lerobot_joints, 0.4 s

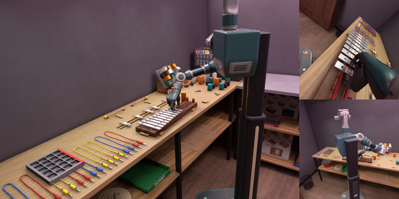R joints -41 48 16 115 79 -53 -54, 290 -300 44, -3 3 -100, 65 76 1, 13, tips 18 27 107, 17 65 108, 7 45 63, -10 43 56, -22 42 51. Torso joints 800. Base. Camera 483 1197 670, -1 -94 -34, -100 4 -6
{"j1.pos": -40.9, "j2.pos": 48.4, "j3.pos": 16.3, "j4.pos": 114.9, "j5.pos": 79.4, "j6.pos": -53.1, "j7.pos": -53.6, "grip.pos": 14, "thumb_x.pos": 17.5, "thumb_y.pos": 26.6, "thumb_z.pos": 107.0, "index_x.pos": 17.5, "index_y.pos": 65.2, "index_z.pos": 107.5, "middle_x.pos": 6.7, "middle_y.pos": 44.6, "middle_z.pos": 63.1, "ring_x.pos": -10.5, "ring_y.pos": 42.6, "ring_z.pos": 55.8, "little_x.pos": -22.1, "little_y.pos": 41.7, "little_z.pos": 51.2, "t1.pos": 800.0, "forward.pos": 0.0, "left.pos": 0.0, "turn_left.pos": 0.0}

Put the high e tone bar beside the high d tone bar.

{"j1.pos": -41.8, "j2.pos": 49.3, "j3.pos": 18.3, "j4.pos": 116.4, "j5.pos": 80.0, "j6.pos": -54.1, "j7.pos": -52.3, "grip.pos": 16, "thumb_x.pos": 17.5, "thumb_y.pos": 25.7, "thumb_z.pos": 107.0, "index_x.pos": 17.0, "index_y.pos": 68.2, "index_z.pos": 108.6, "middle_x.pos": 6.7, "middle_y.pos": 44.2, "middle_z.pos": 64.1, "ring_x.pos": -10.6, "ring_y.pos": 42.3, "ring_z.pos": 56.7, "little_x.pos": -21.5, "little_y.pos": 41.3, "little_z.pos": 51.5, "t1.pos": 800.1, "forward.pos": 0.1, "left.pos": 0.1, "turn_left.pos": 0.0}
